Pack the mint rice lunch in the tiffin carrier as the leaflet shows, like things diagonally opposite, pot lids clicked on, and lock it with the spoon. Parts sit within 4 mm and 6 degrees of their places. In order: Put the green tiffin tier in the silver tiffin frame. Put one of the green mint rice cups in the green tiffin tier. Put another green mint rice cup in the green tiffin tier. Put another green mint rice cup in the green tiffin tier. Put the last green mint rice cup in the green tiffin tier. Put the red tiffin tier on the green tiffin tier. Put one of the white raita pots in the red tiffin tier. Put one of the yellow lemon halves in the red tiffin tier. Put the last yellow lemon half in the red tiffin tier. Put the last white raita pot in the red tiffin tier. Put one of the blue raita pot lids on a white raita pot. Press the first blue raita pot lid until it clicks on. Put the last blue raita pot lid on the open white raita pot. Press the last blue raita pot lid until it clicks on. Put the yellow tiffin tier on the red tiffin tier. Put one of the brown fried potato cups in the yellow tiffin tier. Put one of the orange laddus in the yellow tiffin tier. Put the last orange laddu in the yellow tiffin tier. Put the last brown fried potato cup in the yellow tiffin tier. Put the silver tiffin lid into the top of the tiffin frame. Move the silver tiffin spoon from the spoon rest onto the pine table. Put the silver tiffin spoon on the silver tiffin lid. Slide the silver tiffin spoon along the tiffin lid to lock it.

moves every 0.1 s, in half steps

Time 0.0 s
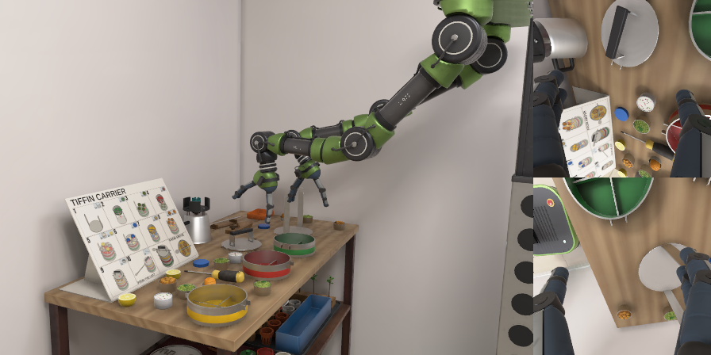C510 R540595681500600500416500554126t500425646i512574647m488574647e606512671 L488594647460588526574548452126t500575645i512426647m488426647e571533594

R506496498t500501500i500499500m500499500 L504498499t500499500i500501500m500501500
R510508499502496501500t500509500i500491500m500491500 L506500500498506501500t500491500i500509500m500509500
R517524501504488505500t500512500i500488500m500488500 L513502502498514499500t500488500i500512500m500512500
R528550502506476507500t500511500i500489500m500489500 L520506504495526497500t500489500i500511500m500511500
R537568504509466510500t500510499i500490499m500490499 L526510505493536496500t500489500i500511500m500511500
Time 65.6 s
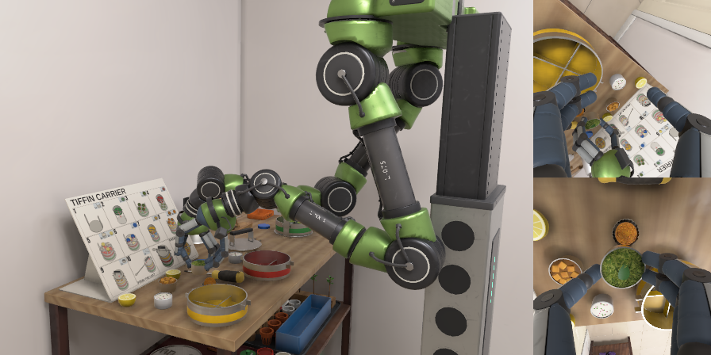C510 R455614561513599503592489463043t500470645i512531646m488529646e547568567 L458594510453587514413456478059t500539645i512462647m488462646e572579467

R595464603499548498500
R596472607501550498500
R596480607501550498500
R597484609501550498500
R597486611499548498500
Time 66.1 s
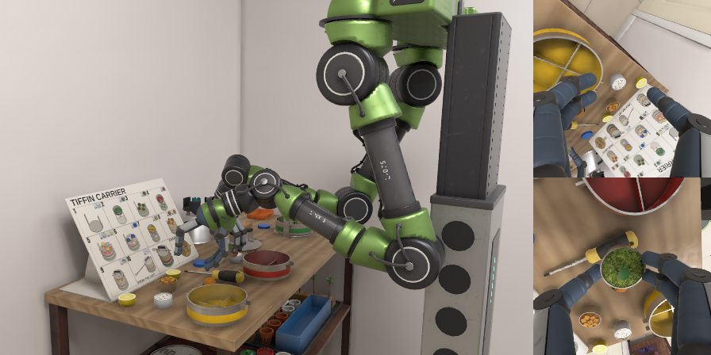C510 R475609583514599497574488434043t500470645i512531646m488529646e561577575 L458594510453587514413456478059t500539645i512462647m488462646e572579467

R597488611499548498500
R597490611499548498500
R596494611501548498500
R596494611501548498500
R594496612501548498500
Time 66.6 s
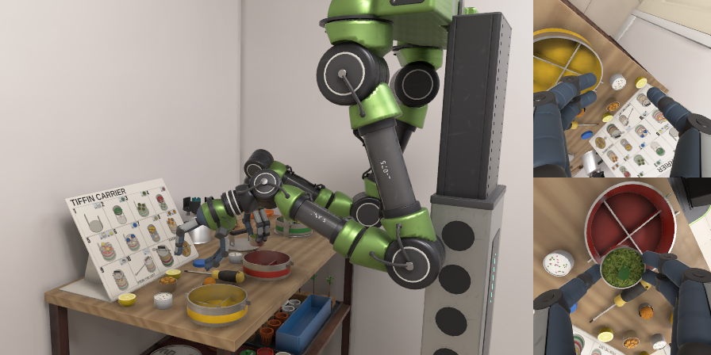C510 R494607605513599492548487413043t500470645i512531646m488529646e574581581 L458594511452587514413456478059t500539645i512462647m488462646e572579467

R592496613499548498500
R592498613499550498500
R590498613499550498500
R588498614502550499500
R586498614502548499500
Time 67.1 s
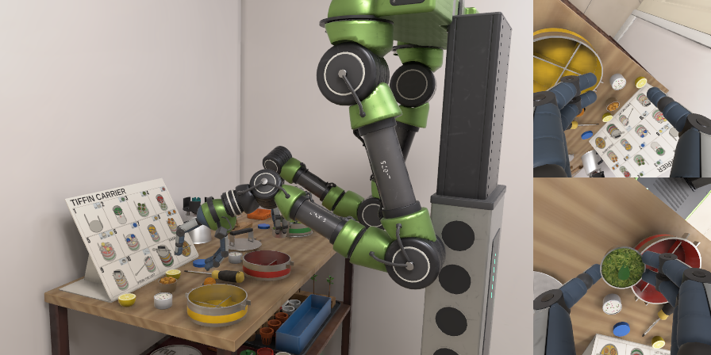C510 R512607628510599487515486402043t500470645i512531646m488529646e582583585 L458594511452587514413456478059t500539645i512462647m488462646e572579467

R584498615502548499500
R582498614499548498500
R578500615499548498500
R573500614499550498500
R571500613502550499500
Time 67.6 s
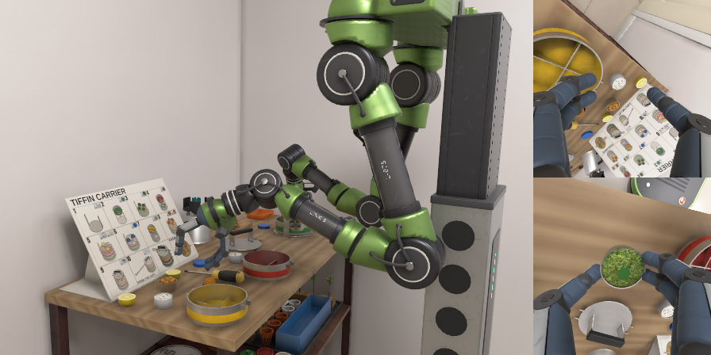C510 R528607651505599484481485403043t500470645i512531646m488529646e583583591 L458594511452587514413456478059t500539645i512462647m488462646e572579467

R566500612502550499500
R560500612502548499500
R553500609502548499500
R547500609502548499500
R540498607502550499500
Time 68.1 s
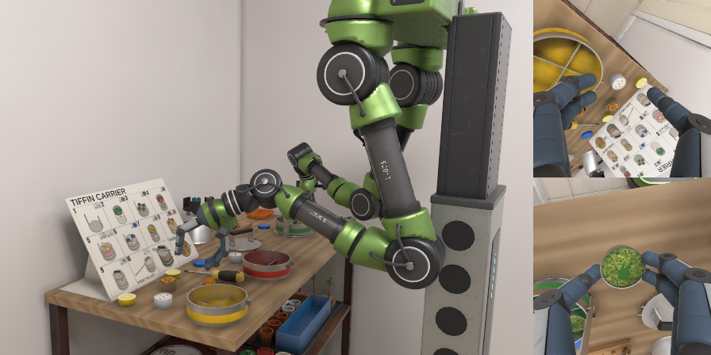C510 R540608674499599483449485415043t500470645i512531646m488529646e581580602 L458594511452587514413456478059t500539645i512462647m488462646e572579467

R531498604502550499500
R524498601502550499500
R512498599502548499500
R501496596502548499500
R490496586502546499500
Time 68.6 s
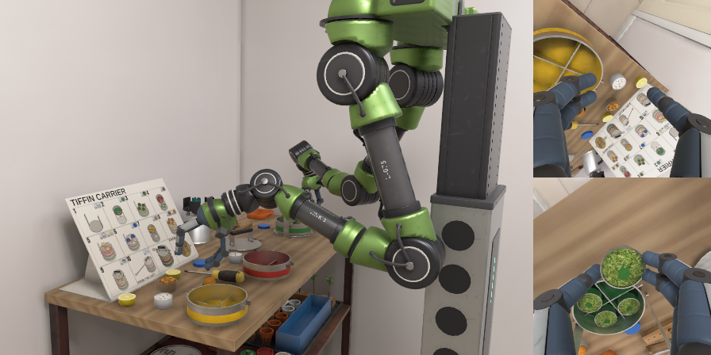C510 R543608695494599484423486438043t500470645i512531646m488529646e576572618 L458594511452587514413456478059t500539645i512462647m488462646e572579467

R482496574502542499500
R478496559502534499500
R476494545502528499500
R473494537502524499500
R470494534502522499500
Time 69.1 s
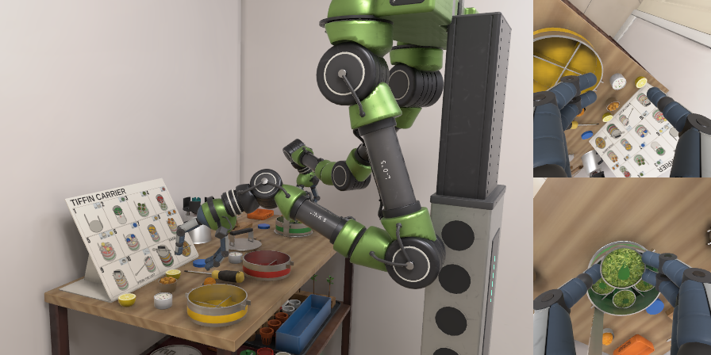C510 R538608706491599487410487458043t500470645i512531646m488529646e570562631 L458594511452587514413456478059t500539645i512462647m488462646e572579467

R469496530500520500500
R470496526500518500500
R479496514500514500500
hold
hold
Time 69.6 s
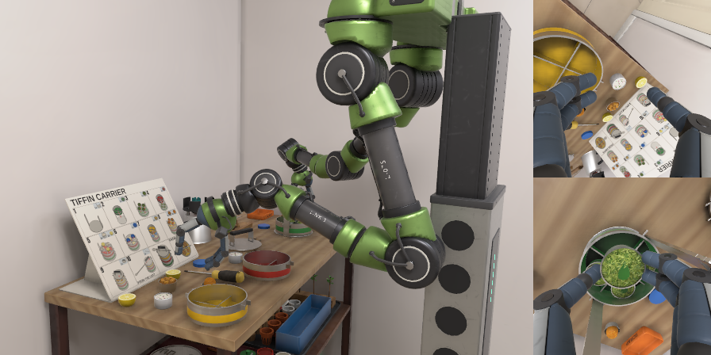C510 R534607711490599488406487467043t500470645i512531646m488529646e566555637 L458594511452587514413456478059t500539645i512462647m488462646e572578467

hold
Rt500508499i500492498
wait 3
R501498496
hold
hold
